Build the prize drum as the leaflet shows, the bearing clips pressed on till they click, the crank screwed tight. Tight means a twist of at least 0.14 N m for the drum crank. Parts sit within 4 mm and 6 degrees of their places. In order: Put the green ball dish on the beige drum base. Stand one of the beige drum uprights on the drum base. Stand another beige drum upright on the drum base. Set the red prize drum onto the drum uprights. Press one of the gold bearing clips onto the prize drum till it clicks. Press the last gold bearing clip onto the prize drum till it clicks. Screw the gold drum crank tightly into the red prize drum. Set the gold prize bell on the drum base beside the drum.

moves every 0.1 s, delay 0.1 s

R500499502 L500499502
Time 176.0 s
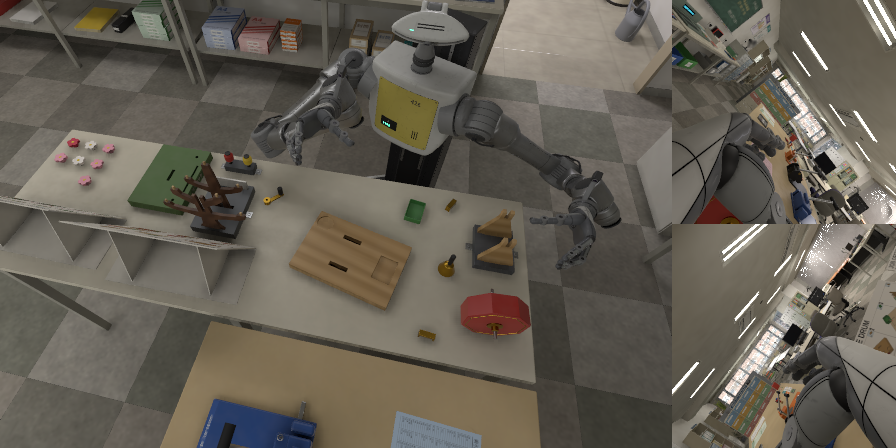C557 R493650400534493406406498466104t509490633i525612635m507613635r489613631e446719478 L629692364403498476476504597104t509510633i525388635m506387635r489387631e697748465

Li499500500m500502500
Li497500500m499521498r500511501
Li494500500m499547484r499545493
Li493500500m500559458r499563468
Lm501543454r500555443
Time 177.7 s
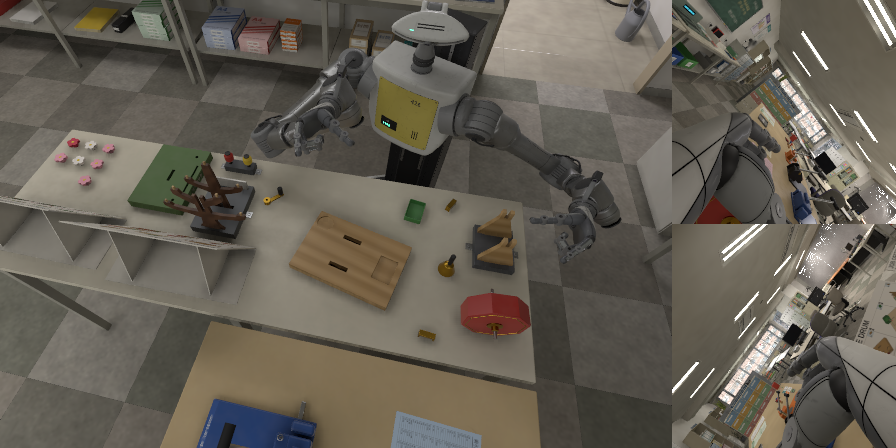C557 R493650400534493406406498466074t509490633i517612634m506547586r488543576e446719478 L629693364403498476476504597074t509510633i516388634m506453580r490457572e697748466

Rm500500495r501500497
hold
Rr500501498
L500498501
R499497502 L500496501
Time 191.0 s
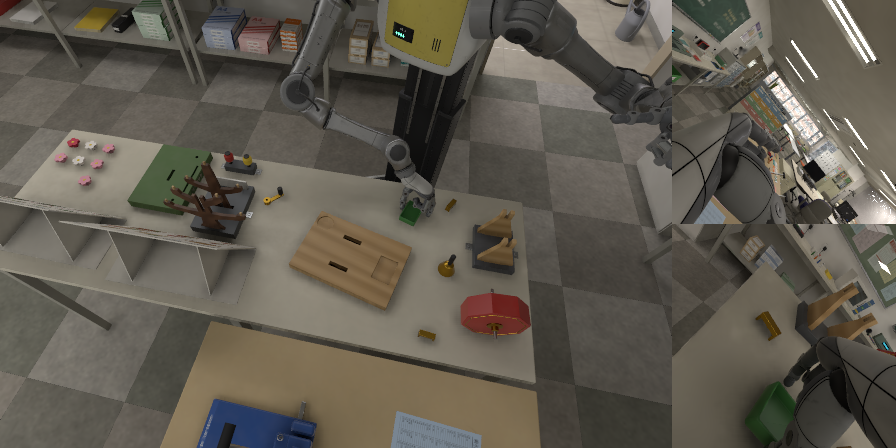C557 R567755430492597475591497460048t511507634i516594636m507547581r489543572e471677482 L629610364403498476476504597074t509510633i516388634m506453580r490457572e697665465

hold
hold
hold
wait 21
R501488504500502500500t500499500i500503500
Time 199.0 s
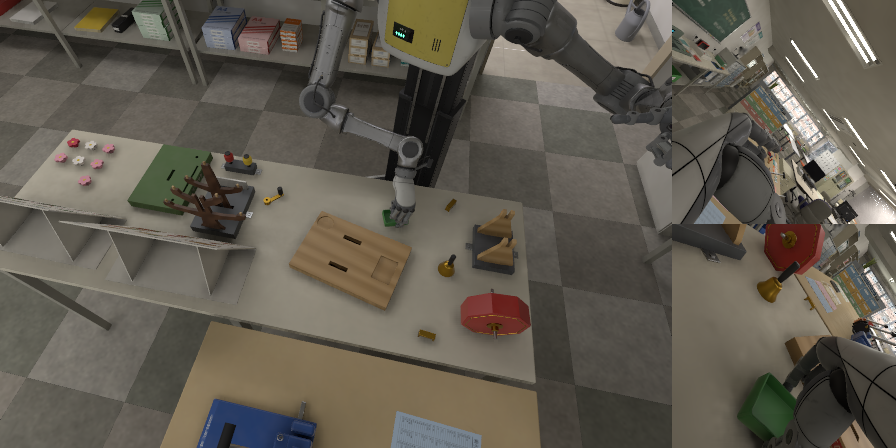C557 R550755422475597495511497401036t512511634i517580636m507547579r489543570e485696497 L629610364403498476476504597074t509510633i516388634m506453580r490457572e697665465

R500494501t501519497i501482496m500500497r500500497
R500483501500499500500t501519498m500500497r500500497
R498472496500494500500t501519498m500500497r500500497
R495466486500487500500t501518498m500500497r500501497e480478481
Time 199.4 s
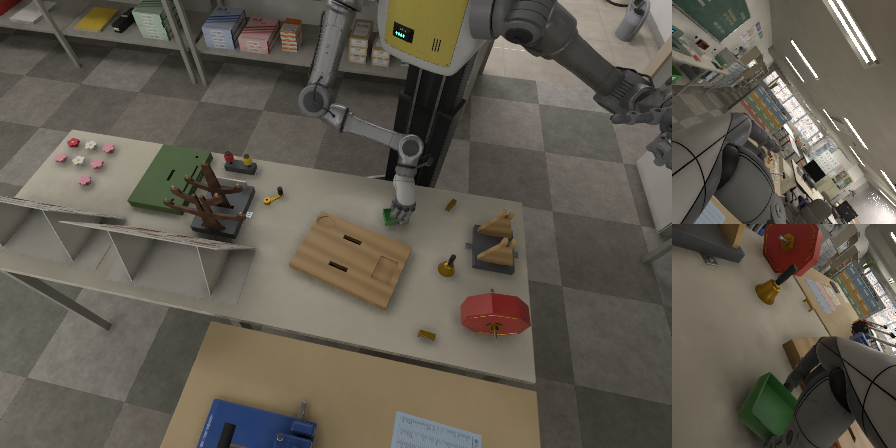C557 R550752422475597494511497401034t512512634i516579635m507547574r489544566e484696496 L629610364403498476476504597074t509510633i516388634m506453580r490457572e697665465

R491468472500481500500t501519498m500500497r500501497e474468473
R488477458500476500500t501519498i503483497m500500497r500501497e473460468
R486486450500473500500t501519498m500500497r500501497e476456467
R485489449500471499500t501519498m500501497e480453467
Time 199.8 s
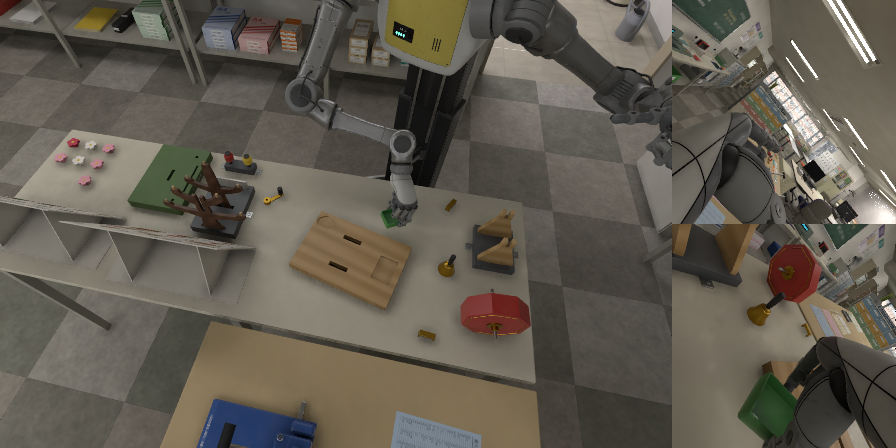C557 R547740410476596488537498407034t512512634i515579635m507547571r489545563e474683486 L629610364403498476476504597074t509510633i516388634m506453580r490457572e697665465

R485490450500471499500t501519498r500501499e486450466
R485491450500471499500t501519498r500501499e494444462
R486496452500473499500t501519498e506443461
R488506458500477498500t501519498e521448461
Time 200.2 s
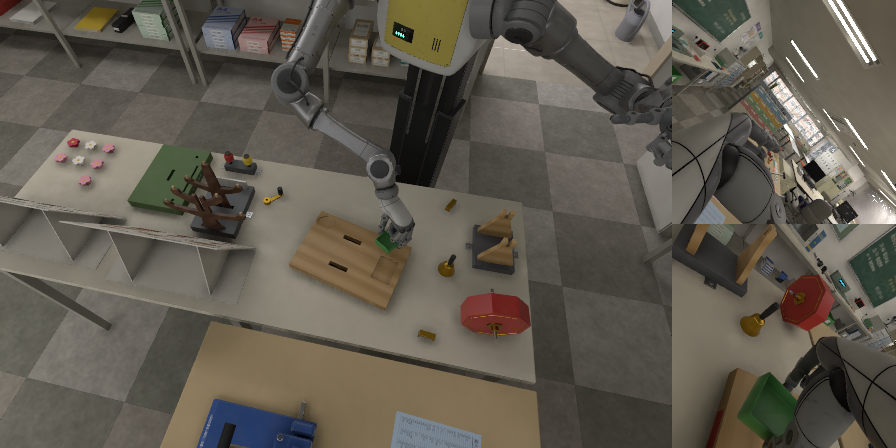C557 R541737388482596480572499431035t512513634i517579636m507548568r489546561e468662471 L629610364403498476476504597074t509510633i516388634m506453580r490457572e697665466

R490514468499482498500t501519498e533455463
R493519482499487499500t501519498i502482496e537468471
R495516492499492500500t501519498e531480482
R497508498499497500500t501519498e519492490
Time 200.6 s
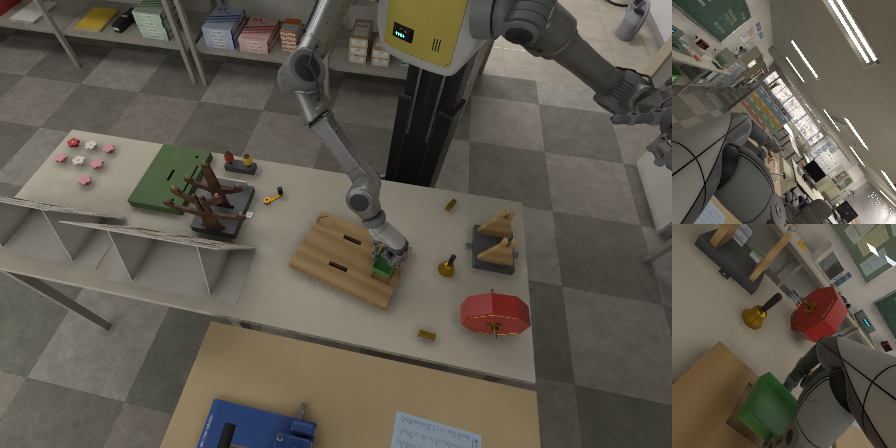C557 R537743374490597476589498454035t512513634i517579636m507548568r489546560e479644456 L629610364403498476476504597074t509510633i516388634m506453580r490457572e697665466

Rt501519498e507497497
Rt501519498
Rt501519498
Rt501519498
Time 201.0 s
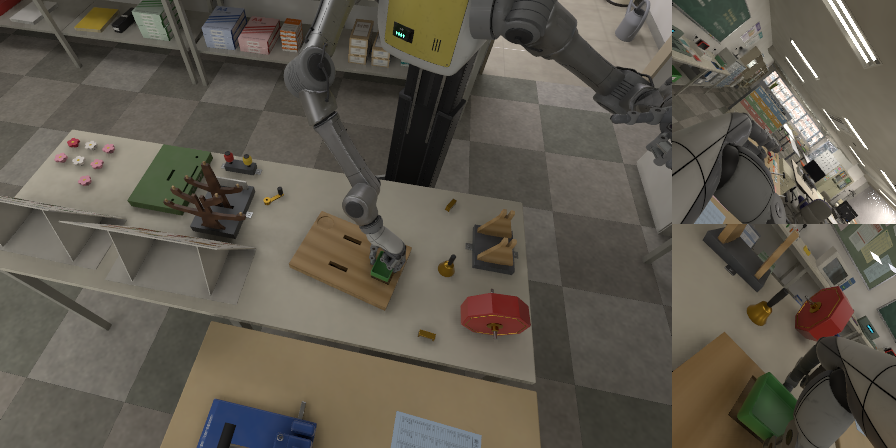C557 R536745373491597475590497456035t512513634i517579636m507548568r489546560e483642454 L629610364403498476476504597074t509510633i516388634m506453580r490457572e697665466

Rt501519498
Rt501519498
R500498503t501519498
Rt501519498
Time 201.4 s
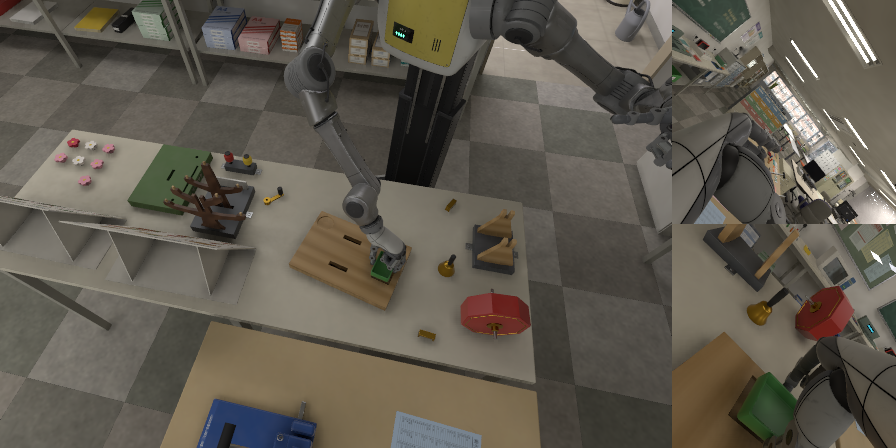C557 R536745373491597475590497456035t512513634i517579636m507548568r489546560e483642454 L629610364403498476476504597074t509510633i516388634m506453580r490457572e697665466

Rt501519498
Rt501519498
Rt501519498
Rt501519498
Rt501519498
Rt501519498
Rt501519498
Rt501519498
Rt501519498
Rt501519498
Rt501519498
Rt501519498
Rt501519498
Rt501519498
Rt501519498
Rt501519498
Rt501519498
Rt501519498
R501499502t501519498
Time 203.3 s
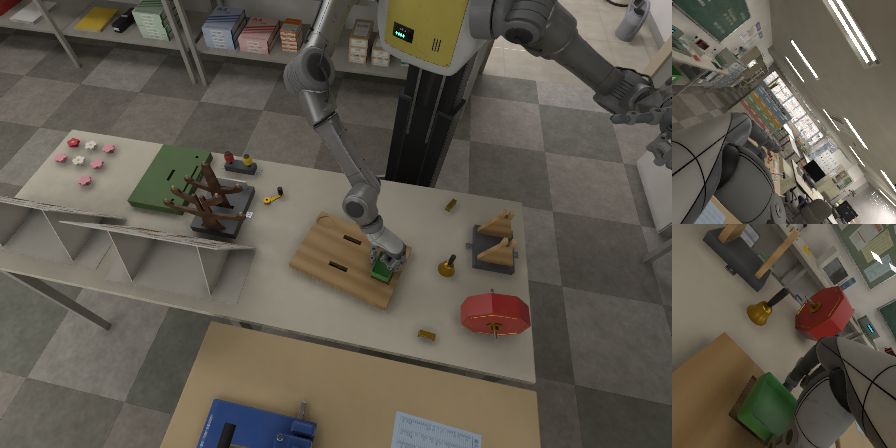C557 R536745373491597475590497456035t512513634i517579636m507548568r489546560e483642455 L629610364403498476476504597074t509510633i516388634m506453580r490457572e697665466

R503501502t501519498
R505503502500499501500t502519498
R504506502t502519498
R502508502t502519498
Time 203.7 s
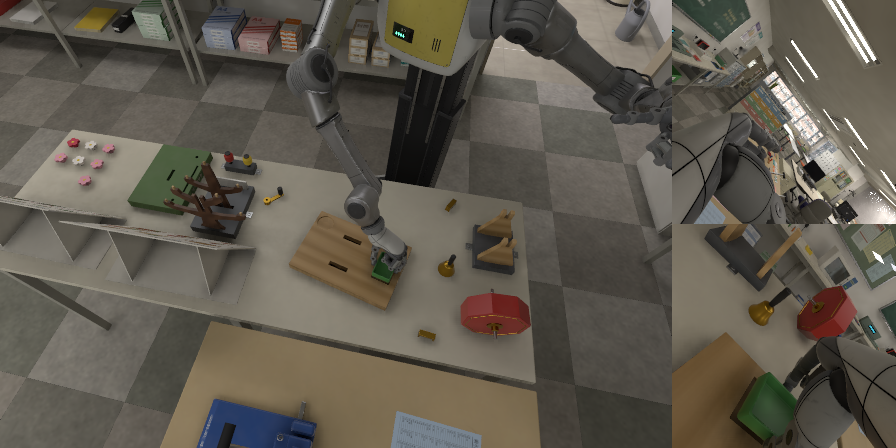C557 R538746373490596475590498457035t512513634i517579636m507548568r489546560e485642454 L629610364403498476476504597074t509510633i516388634m506453580r490457572e697665466

R500508502t502519498
R500506503t502519498
R500503502t502518498
Rt502519498i501483496
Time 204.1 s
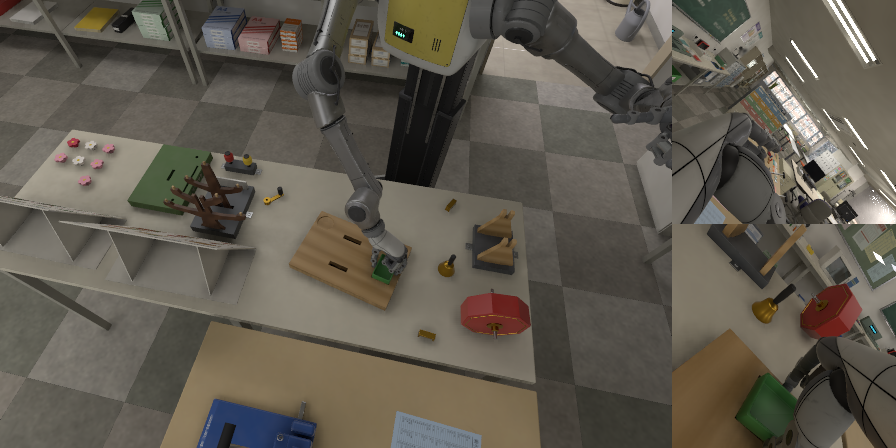C557 R538749373491596475590498457035t512512634i517579635m507548568r489546560e489642453 L629610365403498476476504597074t509510633i516388634m506453580r490457572e697665466

Rt502519498
Rt502519498
Rt502519498i502484497
Rt502519498
Rt502519498
Rt502519498
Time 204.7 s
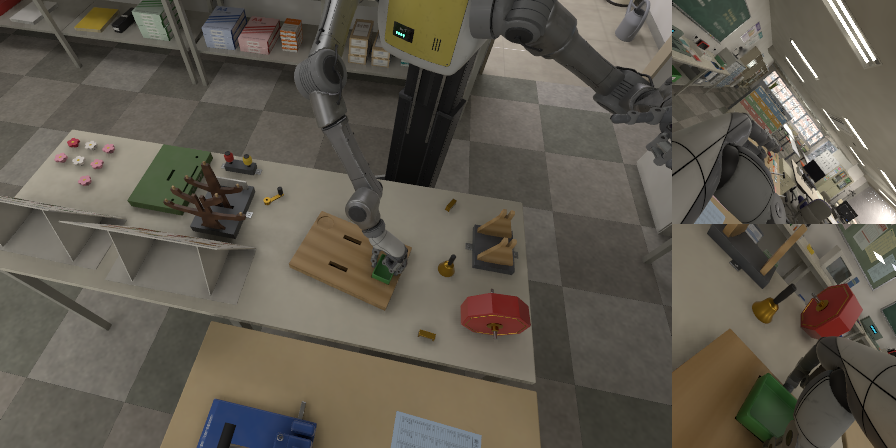C557 R538749373490596475590498457035t512512634i516578635m507548568r489546560e490642452 L629610364403498476476504597074t509510633i516388634m506453580r490457572e697665465

Rt502519498
R499500503t502519498
R499493503t502519498
R500489503t502520498
R500491503t502520498
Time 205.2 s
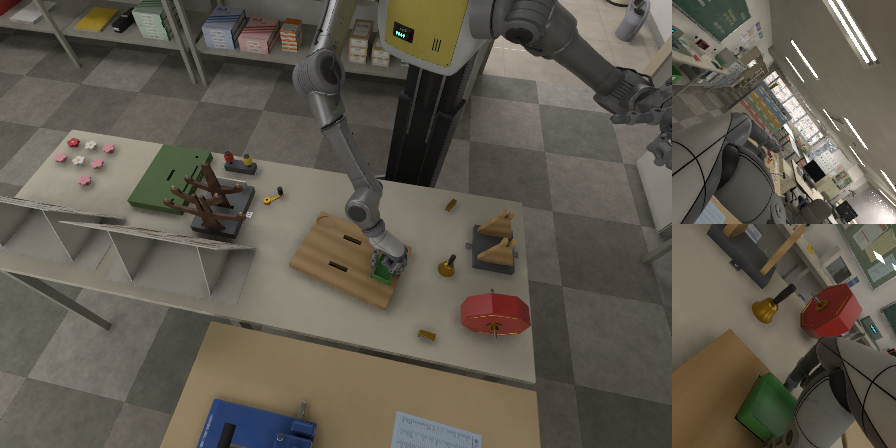C557 R538749373490596476590498457035t512512634i516579635m507548568r489546560e488642453 L629610364403498476476504597074t509510633i516388634m506453580r490457572e697665465

Rt502520498
Rt502519498
Rt501519498i502482496
Rt501519498
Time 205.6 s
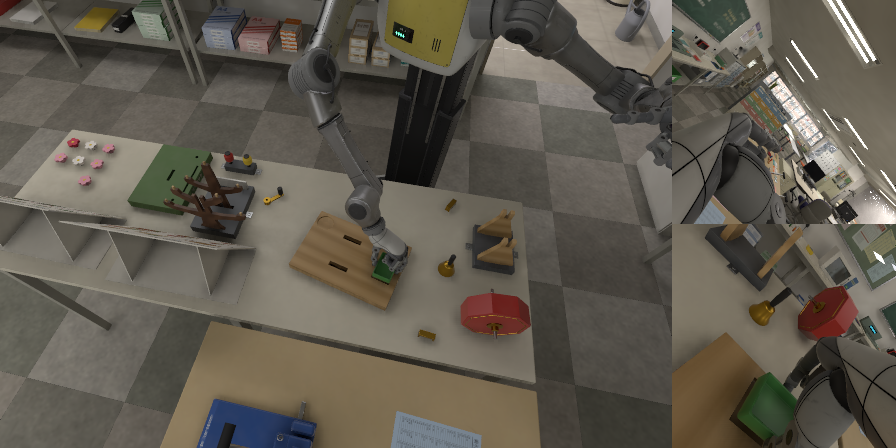C557 R538747373490596476590498457035t512513634i516579636m507548568r489546560e486642453 L629610364403498476476504597074t509510633i516388634m506453580r490457572e697665466

Rt501519498
Rt501519498
R500498504t501519498
Rt501519498
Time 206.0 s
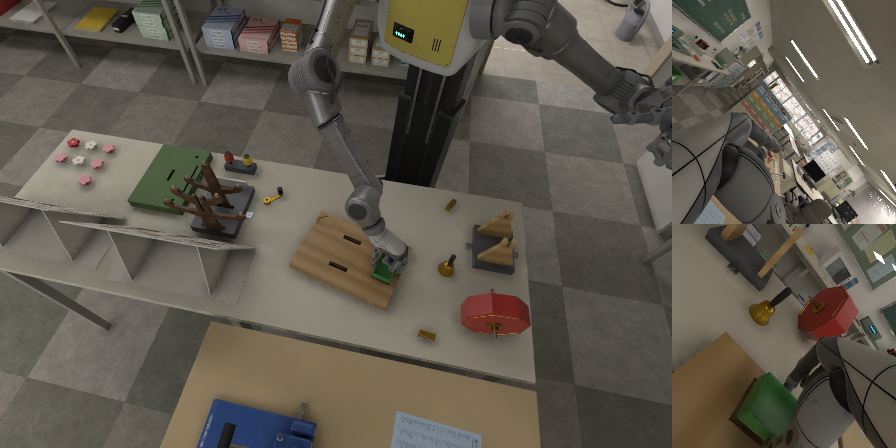C557 R538747373490596476590498457035t512513634i516579636m507548568r489546560e486642453 L629610364403498476476504597074t509510633i516388634m506453580r490457572e697665466

Rt501519498
Rt501519498
Rt501519498
Rt501519498
R500499503t501519498
Rt501519498
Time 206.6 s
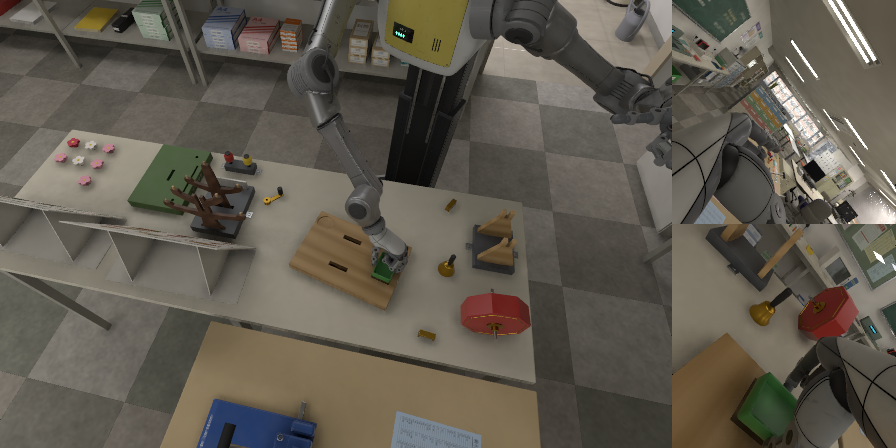C557 R538747373490596476590498457035t512513634i516579636m507548568r489546560e485642454 L629610364403498476476504597074t509510633i516388634m506453580r490457572e697665466

Rt501519498
Rt501519498
Rt501519498
Rt501519498
Rt501519498
Rt501519498
Rt501519498
Rt501519498
Rt501519498
Rt501519498
Rt501519498
Rt500519498
Rt500519498
Rt500519498
Rt500519498
Rt500519498
Rt500519498
Rt500519498
Rt500519498
Rt500519498
Rt500519498
R500501502t500519498
R500503501t500519498
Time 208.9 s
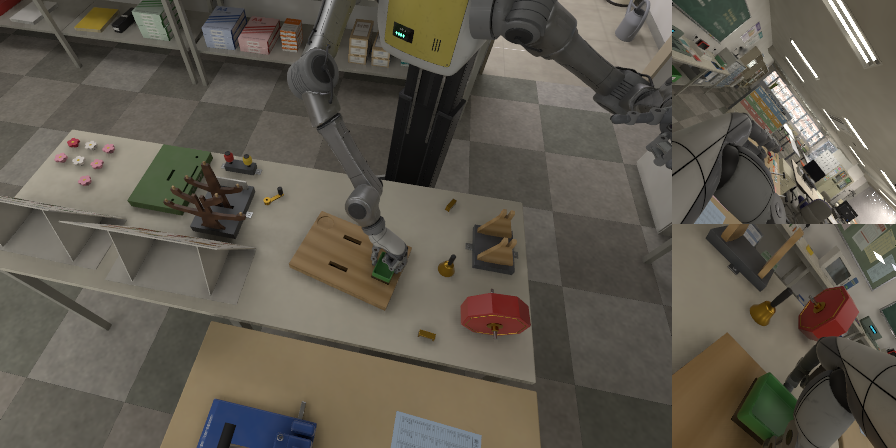C557 R538747373490596476590498457035t512513634i516579636m507548568r489546560e485643454 L629610364403498476476504597074t509510633i516388634m506453580r490457572e697665466

R500503501t500519498
R500503502t500519498
R500504503t500519498
R499505503t500518498
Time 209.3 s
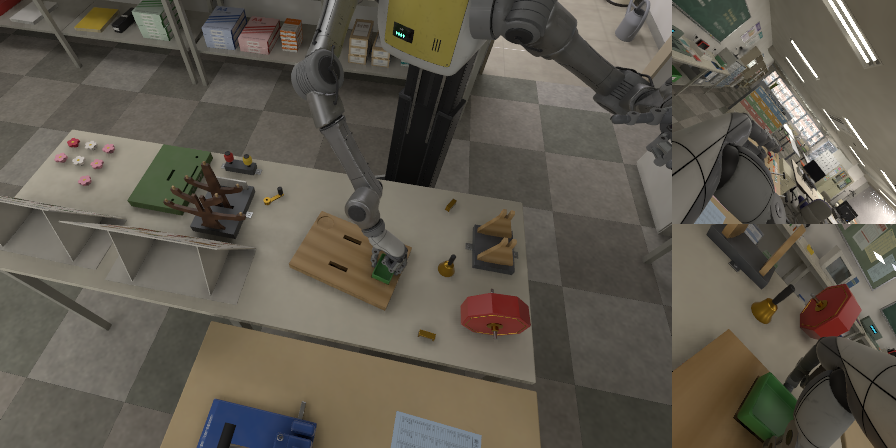C557 R538749373490596476590498457035t512512634i516579635m507548568r489546560e488642453 L629610364403498476476504597074t509510633i516388634m506453580r490457572e697665466

Rt500518498
R499503502t500518498
Rt500518498
Rt500519498
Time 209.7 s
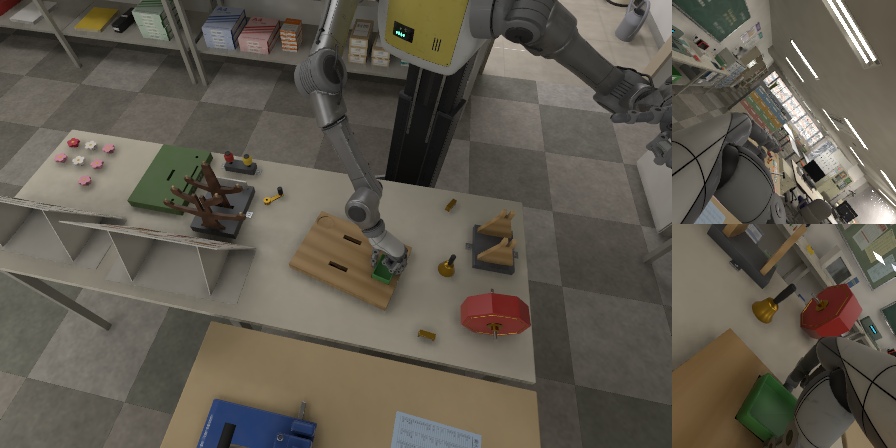C557 R538749373490596475590498457035t512512634i516578635m507548568r489546560e490642452 L629610365403498476476504597074t509510633i516388634m506453580r490457572e697665466

Rt500519498i502484497
R499503503t500519498
Rt500519498
Rt500519498
Rt500519498
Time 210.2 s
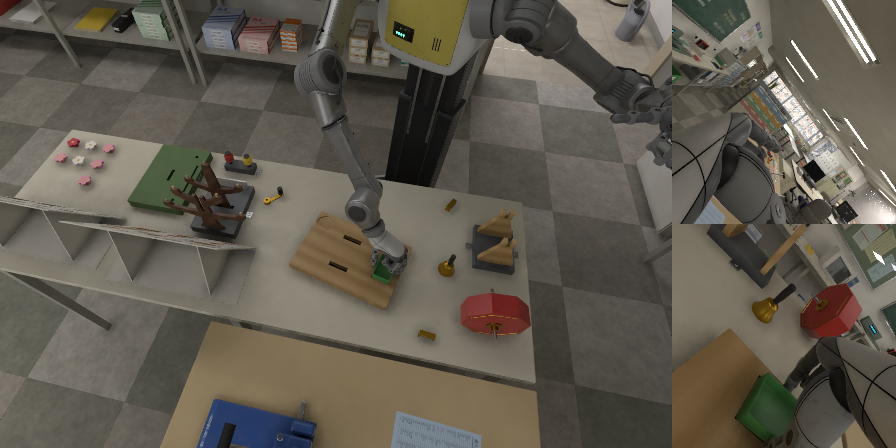C557 R538749373490596475590498457035t512512634i516578635m507548568r489546560e490642452 L629610364403498476476504597074t509510633i516388634m506453580r490457572e697665465

Rt500519498
R499500503t500519498
R499493503t500519498
R499490502t500520497i502483496
R500492503t500519498
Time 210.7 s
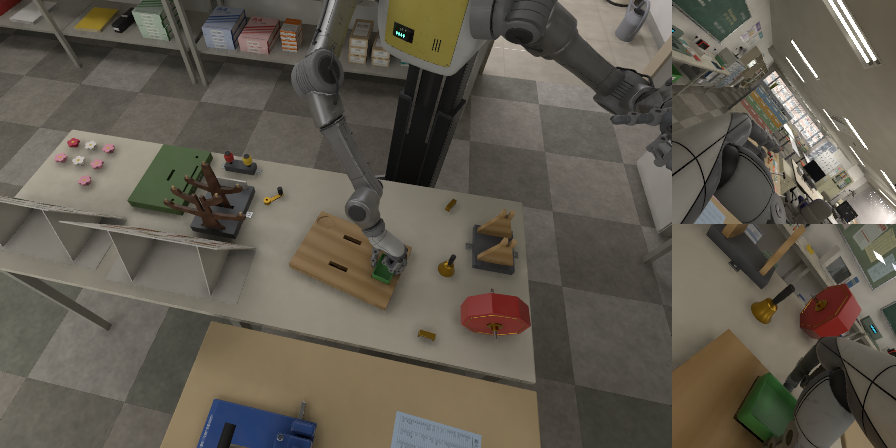C557 R538748372490596476590498457035t512512634i516579635m507548568r489546560e488642453 L629610364403498476476504597074t509510633i516388634m506453580r490457572e697665465

Rt500519498
Rt499518498
Rt499518498
R499498502t499519498
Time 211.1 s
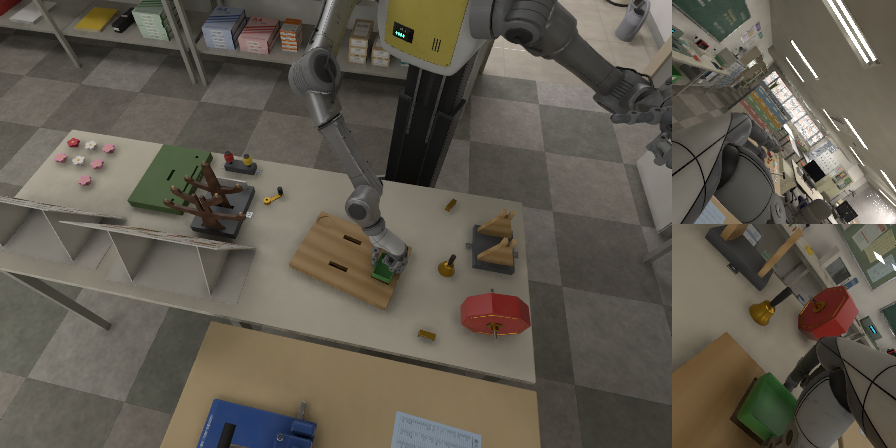C557 R538747373490596475590498457035t512512634i516579635m507548568r489546560e486642453 L629610364403498476476504597074t509510633i516388634m506453580r490457572e697665466

Rt499519498
Rt499519498
Rt499519498
Rt499519498
Rt499519498
Rt499519498
Rt499519498
Rt499519498
Rt499519498
Rt499519498
Rt499519498
Rt499519498
Rt499519498
Rt499519498
Rt499519498
Rt499519498
Rt499519498
Rt499519498
Rt499519497
Rt499519497
Rt499519498
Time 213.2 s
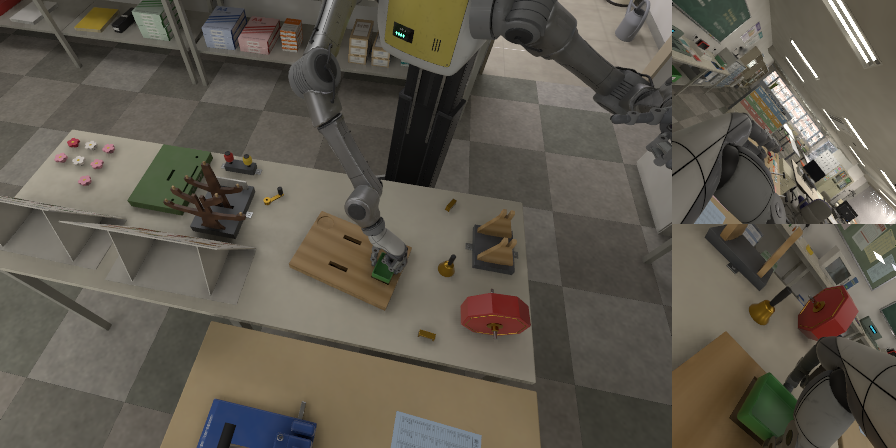C557 R538747373490596476590498457035t512512634i516579635m507548568r489546560e486641453 L629610364403498476476504597074t509510633i516388634m506453580r490457572e697665466

Rt499519498
Rt499519498
Rt499519498
Rt499519498
Rt499519498
Rt499519498
R501499503t499519498
R500501503501500501500t499519498
R499503502t499519498
R500502502t499519498
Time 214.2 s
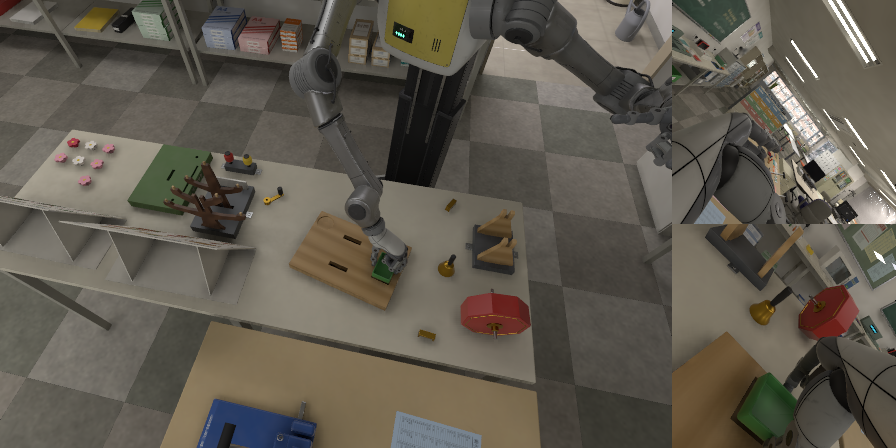C557 R537747373490597476590499457035t512512634i516579635m507548568r489546560e488641452 L629610364403498476476504597074t509510633i516388634m506453580r490457572e697665466

R501502503t499519498
R500503503t499519498
R500504503t499519498e505506500
R500503502t499519498e503506502
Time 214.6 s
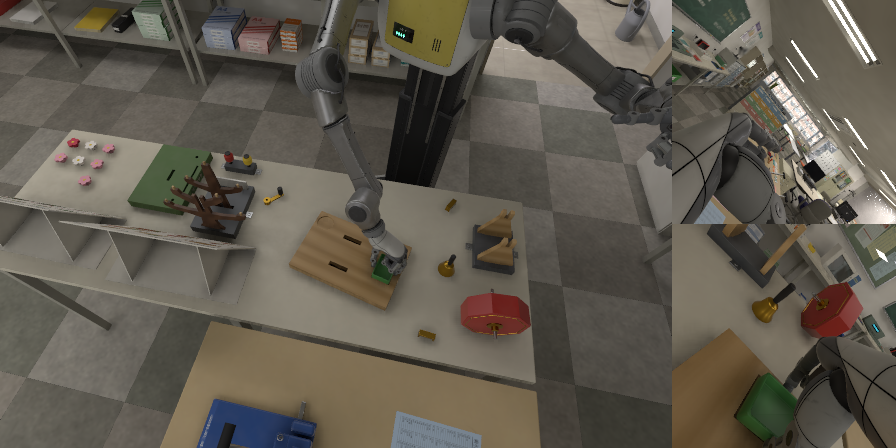C557 R538749373490597477590499457035t512512634i516579635m507548568r489546560e491640451 L629610364403498476476504597074t509510633i516388634m506453580r490457572e697665466

Rt499519498e505503500
Rt499519498
Rt499519498
Rt499519498
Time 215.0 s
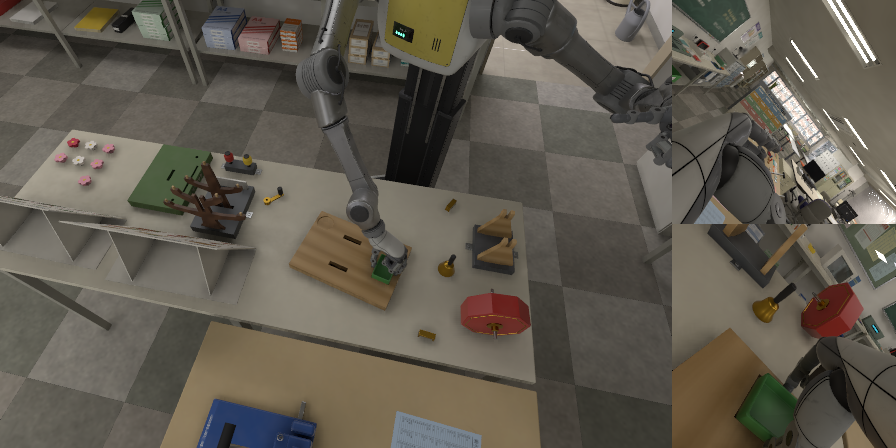C557 R538749373490597476590499457035t512511634i516578635m507548568r489546560e491641452 L629610364403498476476504597074t509510633i516388634m506453580r490457572e697665466

Rt499519498
Rt499519498
Rt499519498
Rt499519498
R499502503t499519498
R499500503t499519498
R500499502t499519498
Rt499520498
R500500503t498519498
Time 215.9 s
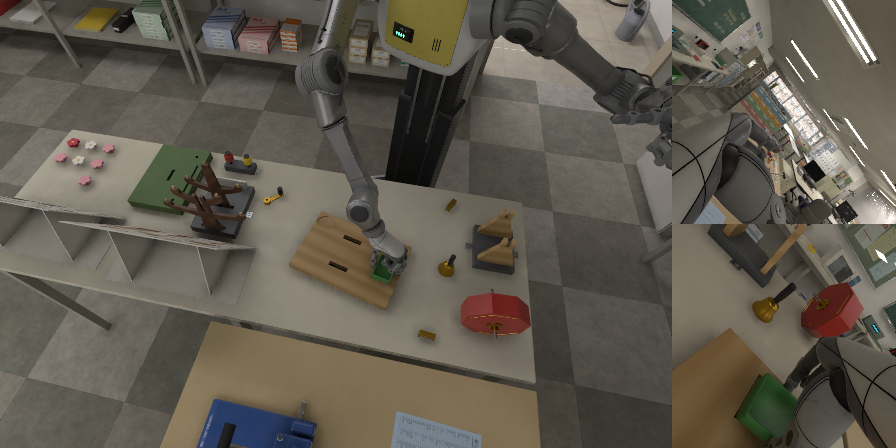C557 R538749373490597476590499457035t512511634i516578635m507548568r489546560e491641452 L629610364403498476476504597074t509510633i516388634m506453580r490457572e697665465

R500501503t498519498
Rt498519498
R500501503t498519498
R500500504t498519498
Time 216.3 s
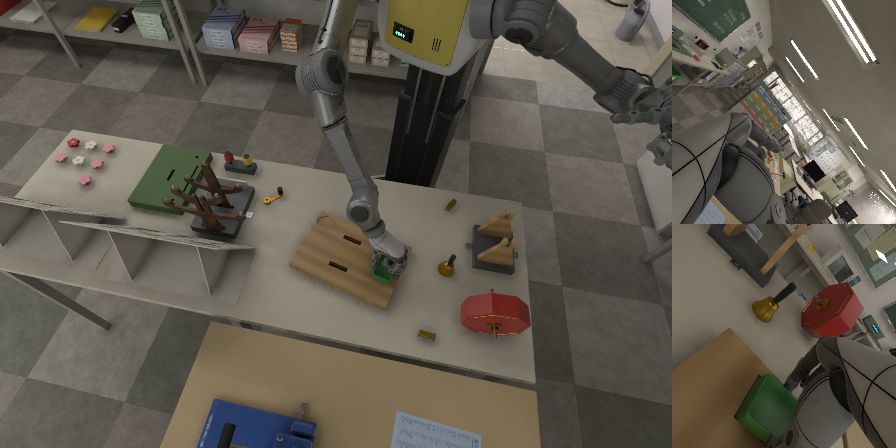C557 R538749372490597476590499457035t512511634i516578635m507548568r489546560e491641452 L629610364403498476476504597074t509510633i516388634m506453580r490457572e697665466

Rt498519498
R500500503t499520498i503484497
R501498502t498520498
R500498502t498520498
